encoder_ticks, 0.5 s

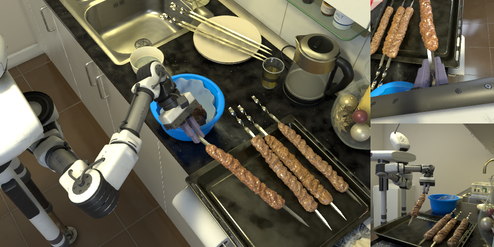R joints 92 110 -72 129 73 -107 -73, 600 -283 167, 20 -69 -70, -96 -27 0, 11. Torso joints 592. Camera 198 -775 1130, 34 47 -82, 80 -59 -1
3098,3299,1224,3518,2878,827,1218,11,592

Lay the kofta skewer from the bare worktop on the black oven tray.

3153,3275,1241,3527,2895,837,1181,0,591
